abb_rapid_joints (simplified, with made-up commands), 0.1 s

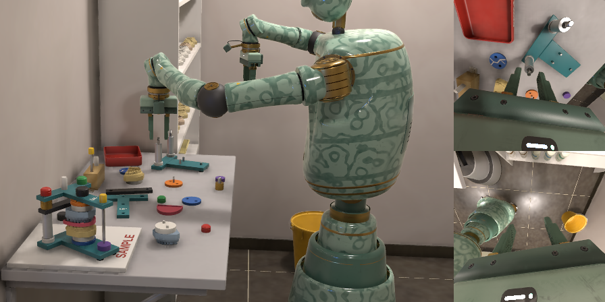R joints 98 73 -76 116 142 -127 60, 413 -355 1047, 0 1 -100, 48 -88 -1, 60. L joints 85 20 -68 69 116 -126 19, 589 139 961, 0 0 -100, -95 -33 0, 33. Torso joints 306. Base. Camera -66 2020 1486, 22 -94 -28, -97 -24 3
T_ROB_R: MoveAbsJ [98.4,73.1,-76.4,116.5,141.7,-126.9,60.3], v10, fine, tool0;
T_ROB_R: g_MoveTo 59.8;
T_ROB_L: MoveAbsJ [84.7,19.8,-68.2,69.4,116.0,-125.8,18.8], v10, fine, tool0;
T_ROB_L: g_MoveTo 33.4;
Set_torso [306.4];
Set_base [0.0,0.0,0.0];

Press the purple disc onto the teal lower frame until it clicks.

T_ROB_R: MoveAbsJ [98.5,73.1,-76.5,116.6,141.8,-126.9,60.5], v10, fine, tool0;
T_ROB_L: MoveAbsJ [87.1,25.0,-71.2,79.4,122.2,-127.0,31.1], v400, fine, tool0;
T_ROB_L: g_MoveTo 46.4;
Set_base [0.0,0.1,0.0];
